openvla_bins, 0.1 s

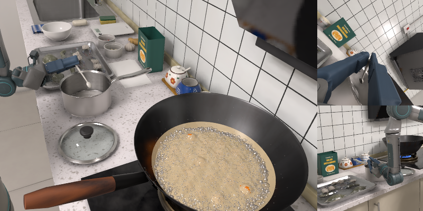R -298 -160 945, 94 -33 12, 13 0 -99, 5. Camera 1470, 6 -79 -61

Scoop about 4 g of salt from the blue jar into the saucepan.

130 126 124 134 129 132 0
